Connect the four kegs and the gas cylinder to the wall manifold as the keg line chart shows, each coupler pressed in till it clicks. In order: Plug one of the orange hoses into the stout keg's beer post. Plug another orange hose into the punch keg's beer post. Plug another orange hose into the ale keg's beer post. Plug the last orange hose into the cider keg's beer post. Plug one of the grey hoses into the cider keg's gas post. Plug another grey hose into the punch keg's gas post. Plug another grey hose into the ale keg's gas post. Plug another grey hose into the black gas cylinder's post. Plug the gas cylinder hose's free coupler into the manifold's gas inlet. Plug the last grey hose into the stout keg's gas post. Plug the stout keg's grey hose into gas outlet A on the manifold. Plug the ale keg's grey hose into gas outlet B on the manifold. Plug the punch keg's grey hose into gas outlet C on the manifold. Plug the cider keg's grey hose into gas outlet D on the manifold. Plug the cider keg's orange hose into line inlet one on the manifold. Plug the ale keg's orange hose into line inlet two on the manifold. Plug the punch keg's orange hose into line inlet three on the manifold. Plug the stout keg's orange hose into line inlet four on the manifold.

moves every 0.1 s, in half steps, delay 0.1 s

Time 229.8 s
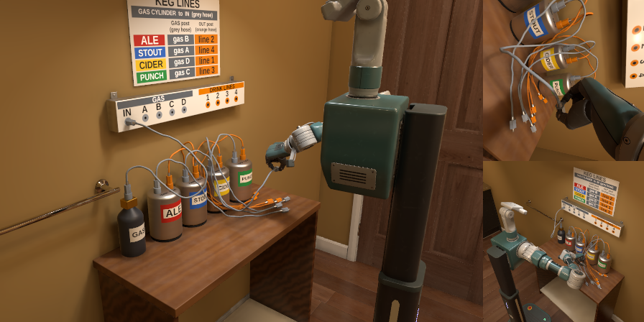C519 R529625605508583555407487534005t514533624i515561625m507545562r490543555l478542551e623564597

R424446468498474521500
R423448461498474521500
R423450456498474521500t504523491i504479491m500500501
R426450449498474521500t504527489i505475489r500500501e474526507
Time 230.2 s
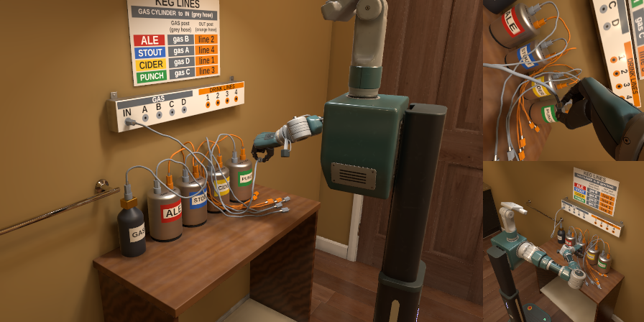C519 R513614598486583554405473517005t515533624i515561625m507545562r490543555l478542551e620567598

R429448446497476523500t504524491i504479492e469522507
R432448443497476523500t503522491i503480492r500500499
R434448439498474521500t503519493i503483494r500500499
R437446436500474522500
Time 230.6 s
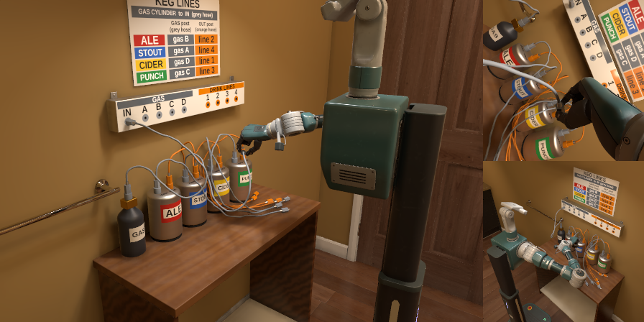C519 R497603587465580548409459501005t516533624i515560625m507545563r490543556l478542551e613573599

R442444434500474522500t503522492i504481493
R447446434498474521500t502519493i503483494
R449446433498474521500
R447446434497474523500
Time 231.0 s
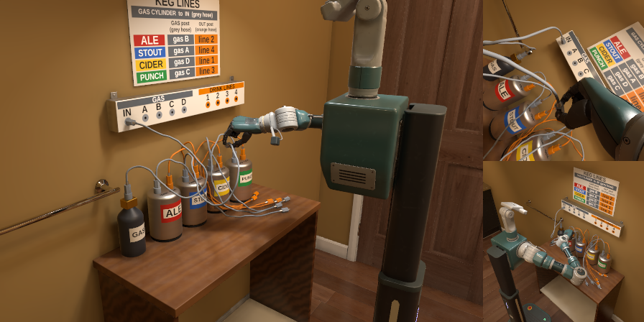C519 R485592574445574539417446485005t516533624i517561625m507545563r490543555l478542551e604580600

R443448437497474523500
R439452442498474521500
R435452446500474522500t503521492i502480492
R428456454498474521500e439512495
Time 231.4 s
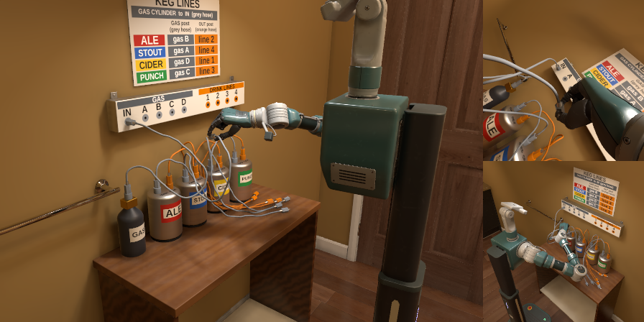C519 R472581561429565527430435472005t516533624i517561625m507545563r490543555l478542551e592586599

R423462461498474521500t504525490i504477490e438508493
R417466469498474521500t503529487i505473488e437508490
R413470474498476521500t504533484i506470485e435506489
R411474486498476521500t504536481i507467482
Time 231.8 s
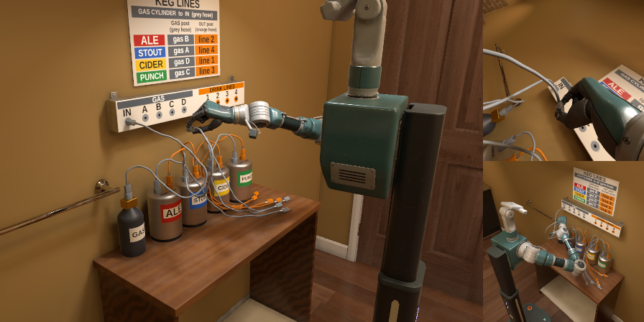C519 R455573554417554512446425461005t517533624i516560625m507545563r490543555l478542551e578588597

R413478496498478521500t505539479i508463479
R422484508500480517500t504539479
R431490516499486513500
R445492519499492508500
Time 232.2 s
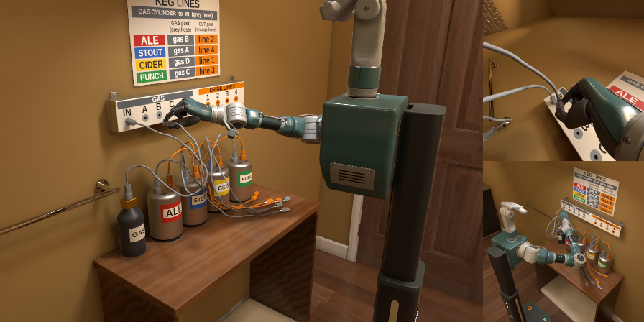C519 R437568553410543499462419455004t517534624i516560625m507545563r490543555l478542551e565586596

R461496517499496504500
R476496512499498502500t503533484i506469484m500500499
R488498508t502525489i505476489m500500498r500501499l500501499
R495500502t501518494i503483494
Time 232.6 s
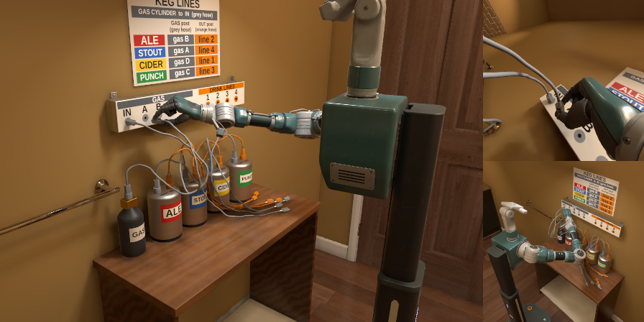C519 R429568557409540495466418454004t517534624i516560625m507545562r490543555l478542551e559581595

Rm499500500
Rl500499501
Rt501519493r500499501
hold
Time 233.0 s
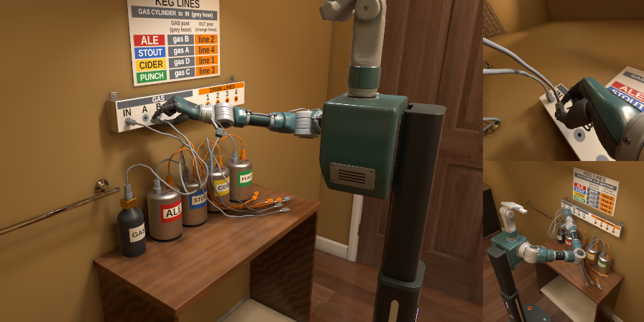C519 R429568557409540496466418454005t517533624i516560625m506545562r490544555l478542550e558581595

hold
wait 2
R502500494
hold
hold
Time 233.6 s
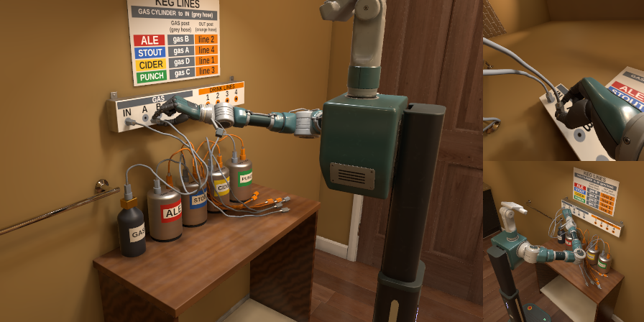C519 R429568557409540496466418454005t517533624i516561625m506545562r490543556l477542551e558581595

hold
hold
hold
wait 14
Rt500519493m500500501l501500500
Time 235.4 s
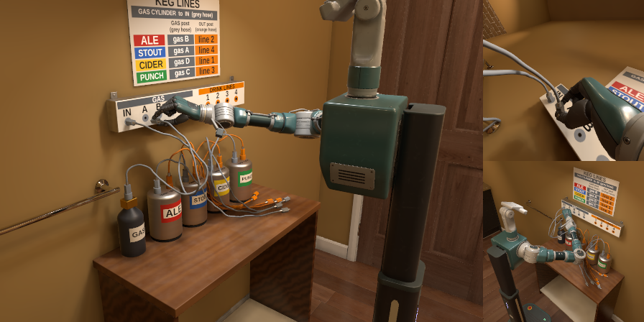C519 R429568557409540496466418454005t516533624i516561625m506545562r490543556l477542551e558581595

hold
hold
hold
hold
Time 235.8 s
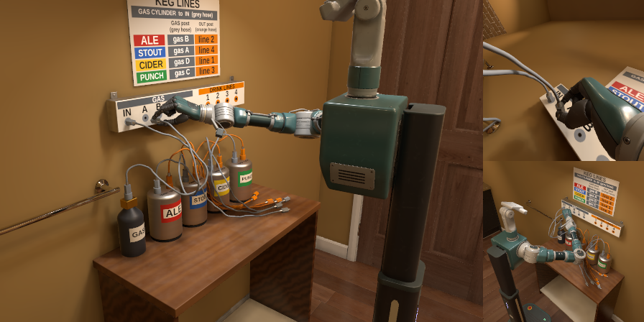C519 R429568557409540496466418454005t515533624i516561625m506545562r490543556l478542551e558581595

hold
hold
R496498499503498503500
R494496500504498506500
R490496503507498509500
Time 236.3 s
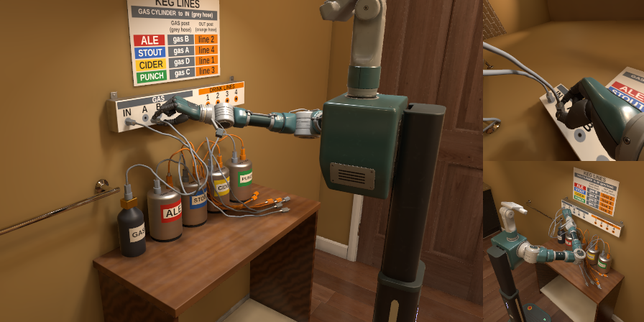C519 R429568557408540495467418454005t515533624i516561625m506545562r490543556l478542551e558581595

R488496504507498509500
R490496504507496509500t503519493
R493496502506498507500
R496496499
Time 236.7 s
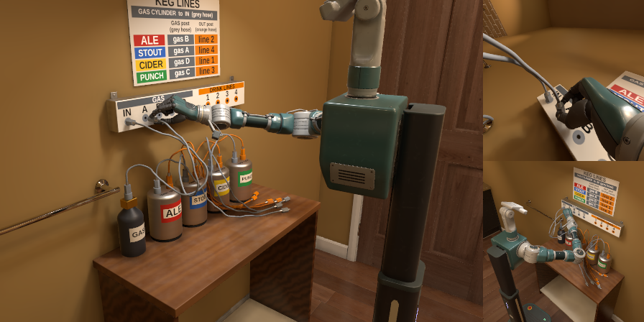C519 R426567559406534495473418449005t515533624i516561625m506545562r490543556l478542551e556581594

hold
hold
R501500496
hold
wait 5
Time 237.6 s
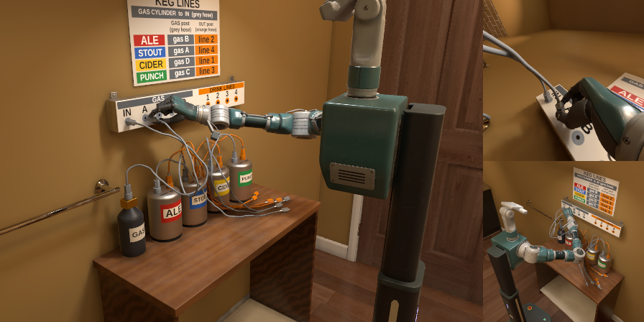C519 R426567559406533496474419448005t515533624i516561625m506545562r490543556l478542551e556581594

hold
hold
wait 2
Rt504519493
hold
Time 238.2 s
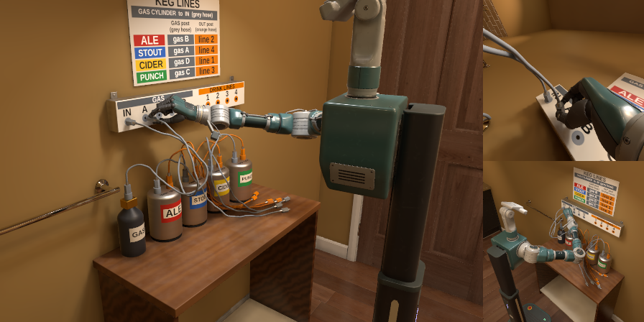C519 R426567559406533496474419448005t515533624i516561625m506545562r490543556l478542551e556581594

hold
hold
hold
hold
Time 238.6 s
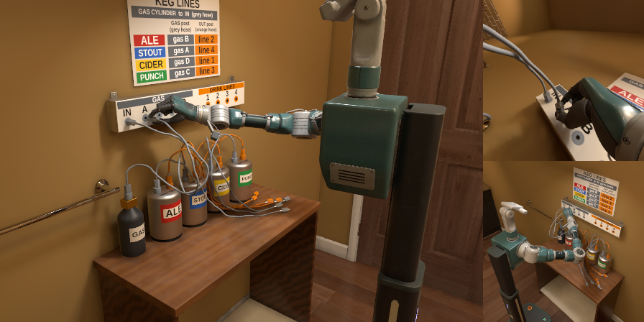C519 R426567559406533496474419448005t517533624i516561625m506545562r490543556l478542551e556581594

hold
hold
hold
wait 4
R498500499499502497500
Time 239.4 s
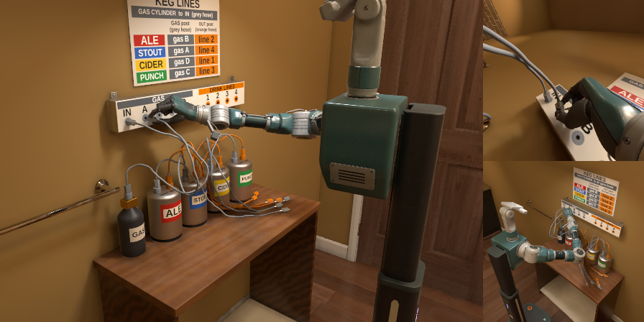C519 R426567559406533496474419448005t517533624i516561625m506545562r490543556l478542551e556581594

R496500500496502494500t501519493
R495500502497502497500
R492500503
R492500503
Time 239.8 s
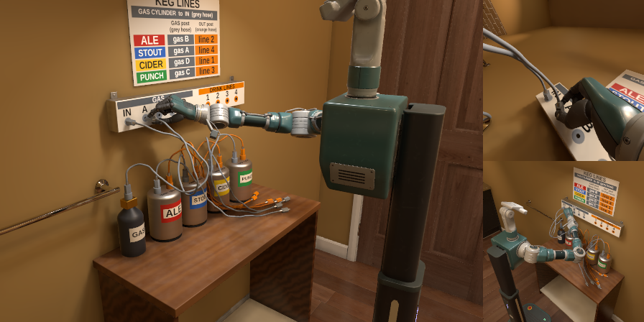C519 R425567560406535496471418450005t517533624i516561625m506545562r490543556l478542551e555580594

R492500503
R493502506t501521492i503481493
R493502508t502525489i504477490
Rt502529487i505473488
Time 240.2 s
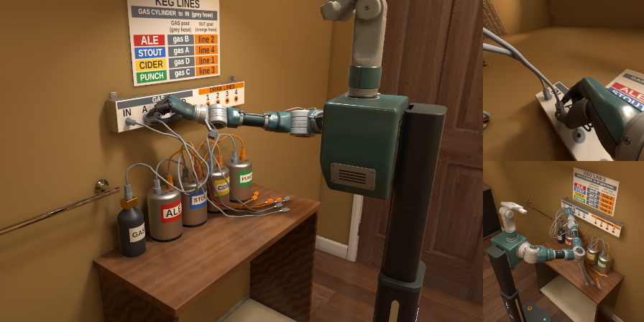C519 R423567561406535496472418450005t517533624i516561625m506545562r490543556l478542551e554579594

Rt503532485i505469485
Rt503535482i505466482
Rt504539479i508463479
hold
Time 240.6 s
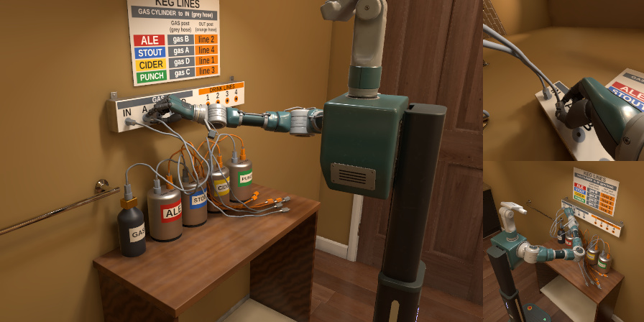C519 R423567561406535496472418450004t517534624i516561625m506545563r490543556l478542551e554579594

Rt504538479
R496502505
R492504510
R489506513
R485506516
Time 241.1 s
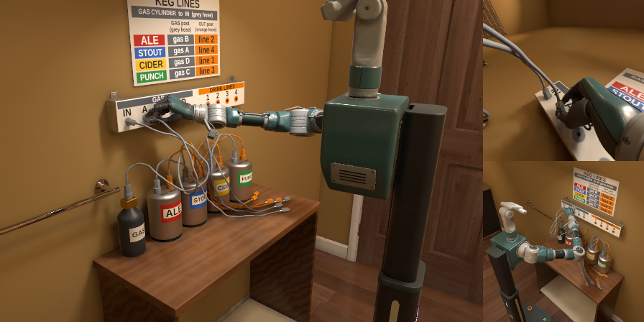C519 R423567561406535496472418450003t517535623i516561625m506545563r490543556l478542551e553579594

R484508518
R484508519
R482510519
Rt502536480i508461477
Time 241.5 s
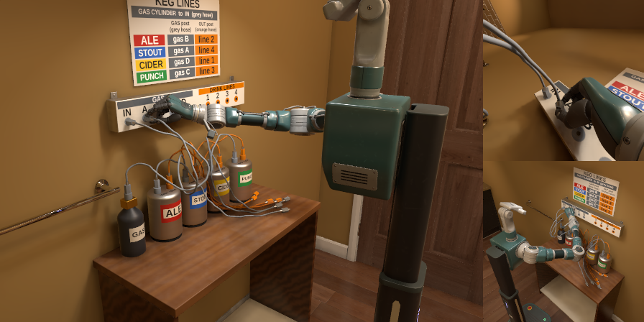C519 R422567562406534495473418449003t519535623i516561625m506545563r490543556l478542551e552578594

hold
hold
hold
hold
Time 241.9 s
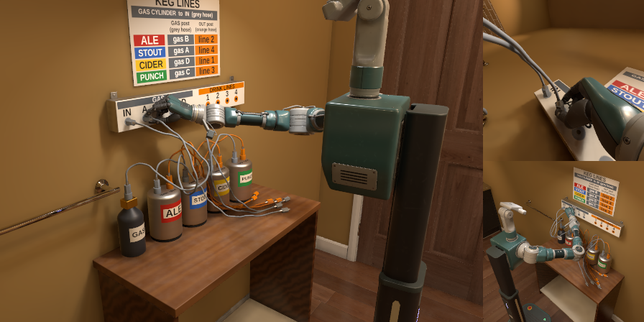C519 R421567562406534495473418449003t519536623i516562625m506545563r490543556l478542551e552578593

R489506511t501527488i505471487
R492506510t500508497i501491497
R493504506t500499500i500501500
R495502502t500499500i500501500
R500498496t499498500i500501500
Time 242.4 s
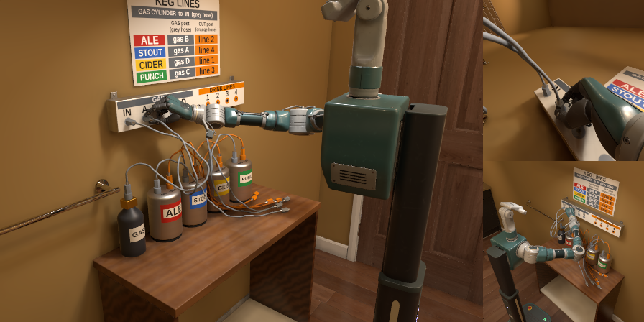C519 R421568563406535496472418450005t520535623i516565625m506545563r490543556l478542551e552578594

R509494488t499497500
R517492490t500497500i500501500
R523490492i500501499
R535490494501502498500t500499500i500500499
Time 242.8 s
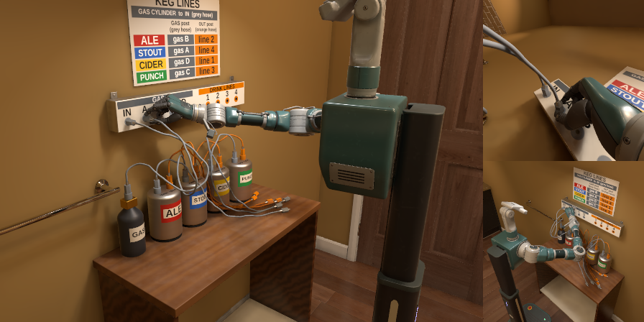C519 R422567563406535496471418450009t519531623i516566625m506545563r490543556l478542551e553578594

R549488491500504496500t499497501m500499505r500499502l500499501
R564488485498510493500t497497501i499500501m500499506r500498506l501498505
R577492479500514489500t497497501m500499504r500499505l500499504
R587500470500518485500m500498505r500499503l500499503
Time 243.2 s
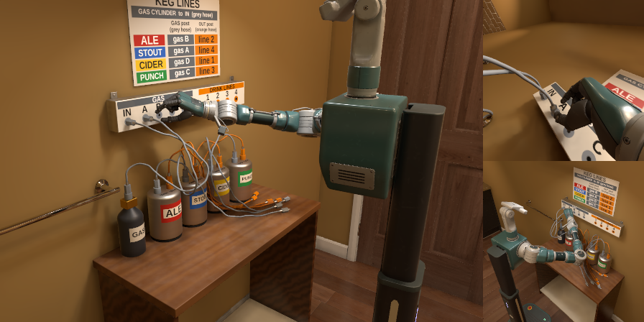C519 R433565561408538501466419452011t517529624i515566625m506544567r490541560l478540554e561580597

R592502463500522483500r500498504l501498503
R595506460499526480500t499499500m500499504l501498503
R595508462500528478500e538512502
R589512471500528478500m500501502r500500502l500500501e530498505
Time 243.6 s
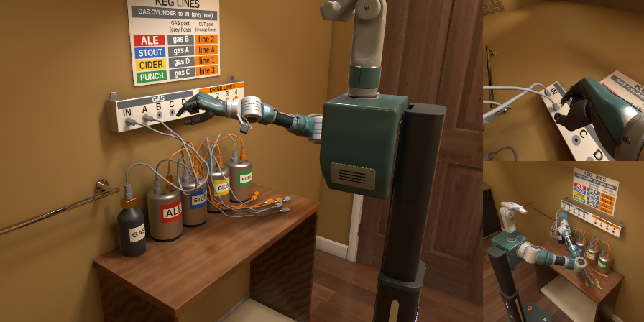C519 R453566555415550515449424460012t516527624i515566626m506542572r490539564l479538558e573587597

R580516482500528478500l500501501e523492507
R568522503498528478500r500501501
R558530523499530476500m500501502r500501501l500501501
R548536543501530477500
